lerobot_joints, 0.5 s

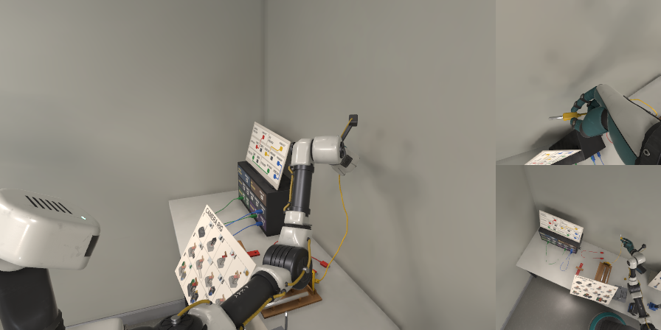R joints 77 57 69 13 -83 122, 477 -757 510, 97 -23 -11, -26 -79 -56, 0, tips 16 37 124, 24 58 126, 7 45 63, -10 43 56, -22 41 51. Torso joints 317. Base. Camera -386 -184 824, 90 -28 -33, -30 -95 -2
{"j1.pos": 76.8, "j2.pos": 56.6, "j3.pos": 69.4, "j4.pos": 13.3, "j5.pos": -83.0, "j6.pos": 122.1, "grip.pos": 0, "thumb_x.pos": 15.8, "thumb_y.pos": 36.5, "thumb_z.pos": 123.9, "index_x.pos": 24.1, "index_y.pos": 58.0, "index_z.pos": 125.7, "middle_x.pos": 6.8, "middle_y.pos": 44.7, "middle_z.pos": 62.8, "ring_x.pos": -10.2, "ring_y.pos": 43.3, "ring_z.pos": 55.5, "little_x.pos": -21.8, "little_y.pos": 41.5, "little_z.pos": 50.8, "t1.pos": 317.1, "forward.pos": 0.0, "left.pos": 0.0, "turn_left.pos": 0.0}

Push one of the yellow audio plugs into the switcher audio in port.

{"j1.pos": 94.4, "j2.pos": 51.9, "j3.pos": 64.2, "j4.pos": 13.7, "j5.pos": -70.2, "j6.pos": 126.3, "grip.pos": 0, "thumb_x.pos": 21.0, "thumb_y.pos": 61.5, "thumb_z.pos": 113.7, "index_x.pos": 20.5, "index_y.pos": 33.7, "index_z.pos": 113.3, "middle_x.pos": 6.8, "middle_y.pos": 44.2, "middle_z.pos": 63.2, "ring_x.pos": -10.5, "ring_y.pos": 42.7, "ring_z.pos": 55.6, "little_x.pos": -21.1, "little_y.pos": 41.0, "little_z.pos": 51.2, "t1.pos": 317.1, "forward.pos": 0.0, "left.pos": 0.0, "turn_left.pos": 0.0}
